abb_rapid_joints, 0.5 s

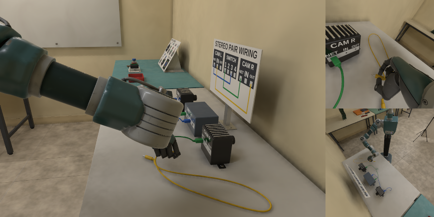R joints 57 41 -82 94 -139 110 -13, 517 -249 34, 25 -7 -97, -33 -94 -2, 1, tips 18 35 107, 20 55 109, 6 46 62, -11 44 55, -22 42 50. Torso joints 737. Base. Camera 9 -636 463, 71 59 -37, 64 -77 0
MoveAbsJ [57.3,40.9,-81.7,94.2,-138.6,109.8,-12.9], vmax, fine, tool0;
g_MoveTo 0.7;
Set_thumb [18.1,34.7,106.6];
Set_index [20.3,55.2,108.9];
Set_middle [6.3,45.6,62.5];
Set_ring [-10.6,43.5,55.2];
Set_little [-22.1,42.0,50.2];
Set_torso [737.0];
Set_base [0.0,0.0,0.0];

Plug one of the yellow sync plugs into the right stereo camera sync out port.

MoveAbsJ [66.2,37.7,-91.1,83.7,-124.2,107.3,5.3], vmax, fine, tool0;
g_MoveTo 0.0;
Set_thumb [19.1,45.9,100.3];
Set_index [20.9,43.2,101.6];
Set_middle [6.4,45.3,61.8];
Set_ring [-10.8,43.6,54.9];
Set_little [-21.5,41.7,50.5];
Set_base [0.2,0.1,0.0];
